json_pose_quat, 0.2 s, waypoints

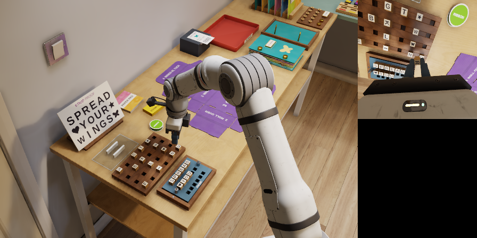R 566 -279 85, 1 0 -100, 35 -94 0, 15. Base. Camera 99 466 993, 38 -63 -68, -84 -54 2
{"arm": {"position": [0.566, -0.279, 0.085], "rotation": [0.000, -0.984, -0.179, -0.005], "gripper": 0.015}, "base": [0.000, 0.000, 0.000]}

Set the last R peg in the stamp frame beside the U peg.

{"arm": {"position": [0.530, -0.261, 0.087], "rotation": [0.001, -0.927, -0.375, -0.004], "gripper": 0.000}}
